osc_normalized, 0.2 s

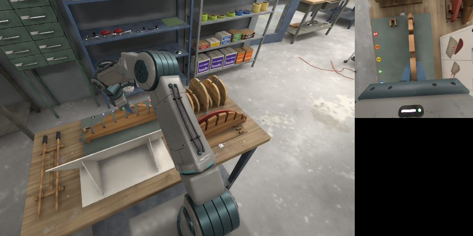R 650 90 1007, 1 -33 -95, -100 -1 0, 12. Base. Camera -4 118 1610, 62 -28 -74, -41 -91 0

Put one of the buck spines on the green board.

[0.000, 0.011, -0.021, -0.020, 0.000, 0.002, 0.99, 0.000, 0.000, 0.000]
